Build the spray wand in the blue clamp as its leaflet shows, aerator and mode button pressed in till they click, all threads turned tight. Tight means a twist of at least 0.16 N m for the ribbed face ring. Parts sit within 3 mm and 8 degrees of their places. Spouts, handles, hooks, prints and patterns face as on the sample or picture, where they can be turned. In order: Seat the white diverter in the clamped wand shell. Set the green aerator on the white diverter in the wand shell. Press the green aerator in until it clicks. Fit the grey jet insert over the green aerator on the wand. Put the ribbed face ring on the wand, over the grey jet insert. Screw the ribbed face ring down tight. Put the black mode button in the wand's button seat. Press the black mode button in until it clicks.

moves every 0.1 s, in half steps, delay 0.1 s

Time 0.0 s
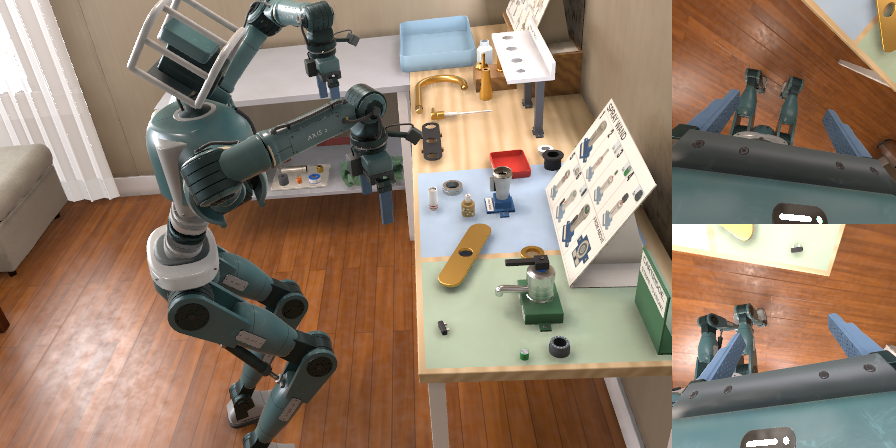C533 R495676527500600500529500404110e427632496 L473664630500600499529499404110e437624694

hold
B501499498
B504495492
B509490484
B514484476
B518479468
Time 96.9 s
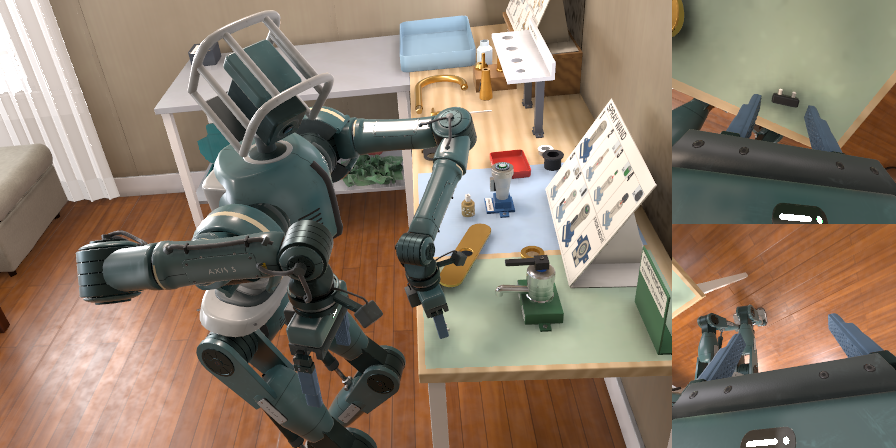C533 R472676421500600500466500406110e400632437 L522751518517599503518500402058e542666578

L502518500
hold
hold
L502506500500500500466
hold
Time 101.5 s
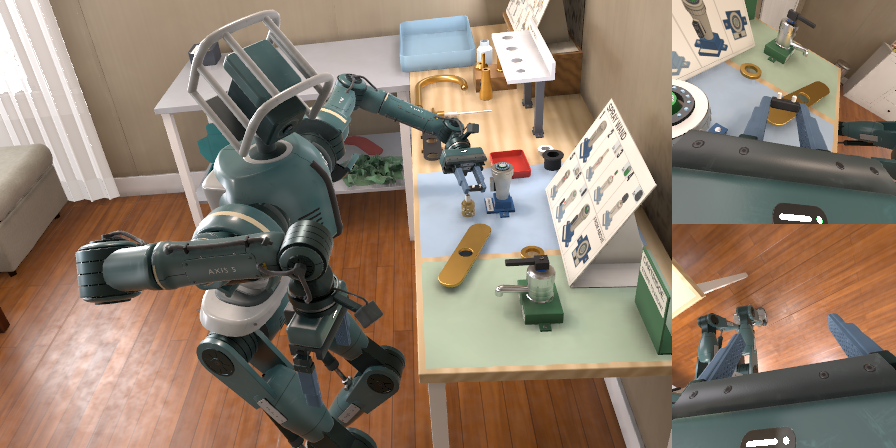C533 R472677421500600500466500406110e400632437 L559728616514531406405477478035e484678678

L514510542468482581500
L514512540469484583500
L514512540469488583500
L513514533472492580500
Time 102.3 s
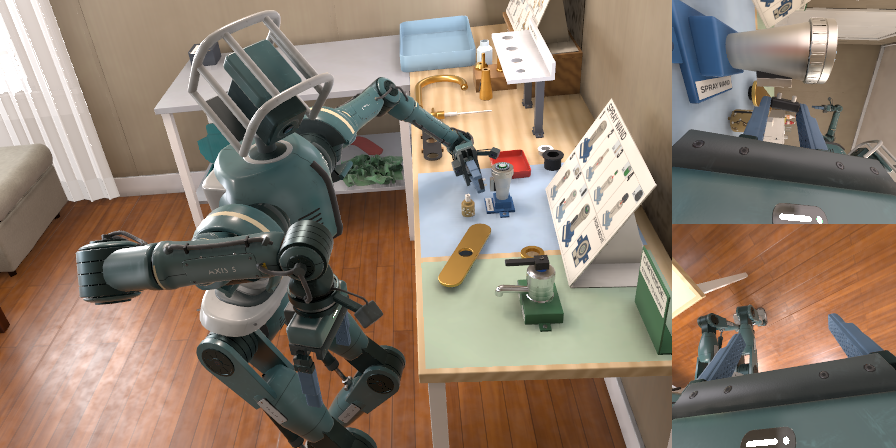C533 R472676421500600500466500406110e400632437 L565734631510503401484401496035e505681670

L502508504492500523500
L502506500497500512500
L500502500
hold
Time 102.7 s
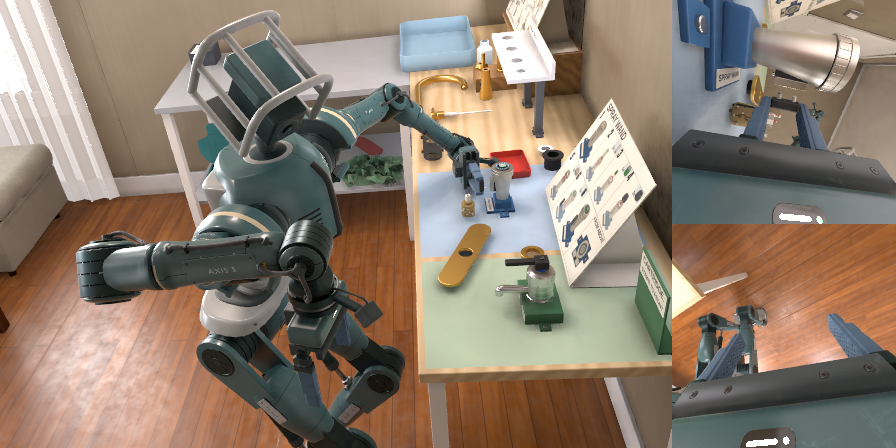C533 R472676421500600500466500406110e400632437 L565735631509499400500400501035e509684668

hold
L510500501502498500500
L516502504
L512502503
hold
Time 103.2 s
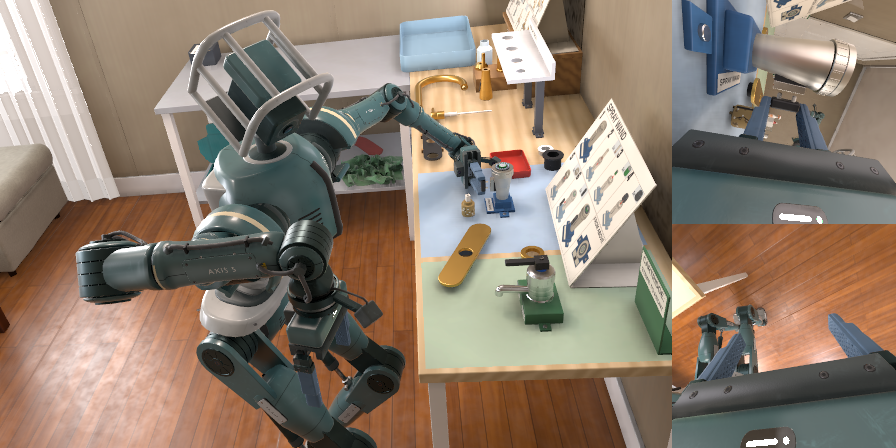C533 R472676421500600500466500406110e400632437 L566736632510500401500400500035e510684667

hold
hold
L506500501
L510498499
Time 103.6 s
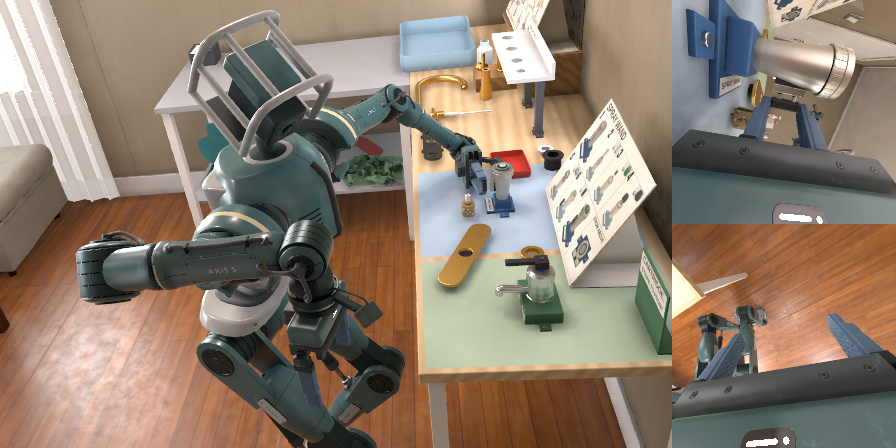C533 R472676421500600500466500406110e400632437 L567736632510500401500400500035e510685667

L510498499
L510500499
L508500499
hold
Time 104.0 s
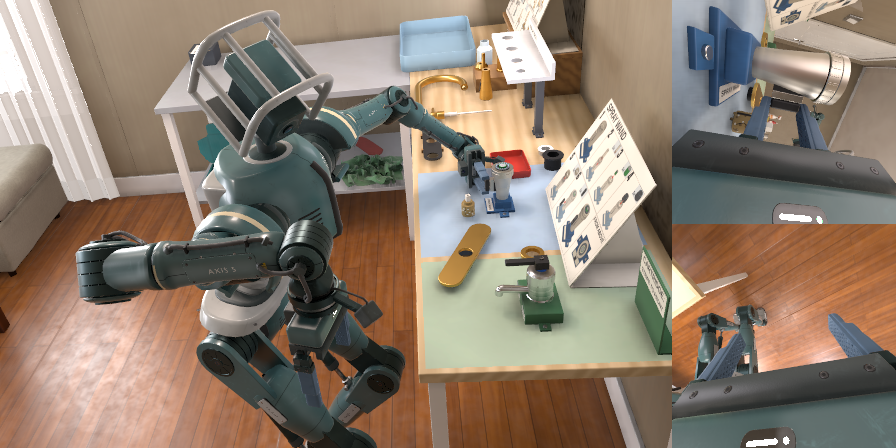C533 R472676421500600500466500406110e400632437 L569736632510500400500400500035e512686666

hold
L504500498500498500510
L504500498500498500508
hold
hold
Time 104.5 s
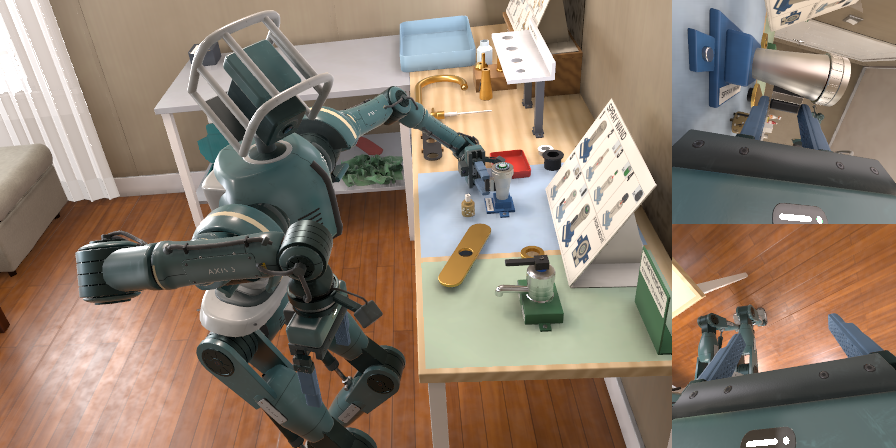C533 R472676421500600500466500406110e400632437 L569736632510500401500400500043e512686665

L492498503
L477498508
L475500508500500500466
L486500503
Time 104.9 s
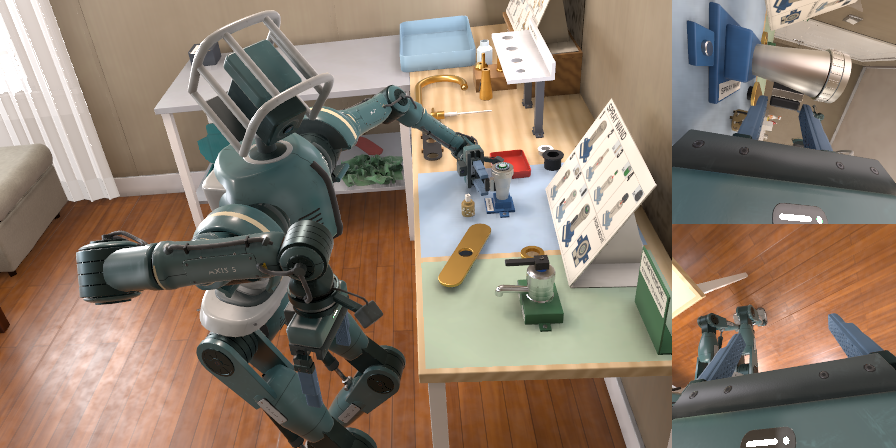C533 R472676421500600500466500406110e400632437 L567735632510500401500400500043e510685667

hold
hold
hold
hold
